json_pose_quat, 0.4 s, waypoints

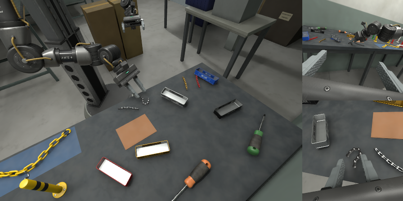R 492 -328 40, 64 -30 -71, -43 -90 0, 36. L 340 93 133, 38 -92 -7, -92 -38 0, 110. Camera 668 -718 507, -19 59 -78, 97 23 -6
{"right": {"position": [0.492, -0.328, 0.040], "rotation": [0.083, 0.901, -0.203, 0.374], "gripper": 0.036}, "left": {"position": [0.340, 0.093, 0.133], "rotation": [0.379, 0.609, -0.406, 0.567], "gripper": 0.110}}

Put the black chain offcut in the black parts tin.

{"right": {"position": [0.497, -0.332, 0.026], "rotation": [0.097, 0.893, -0.236, 0.371]}}
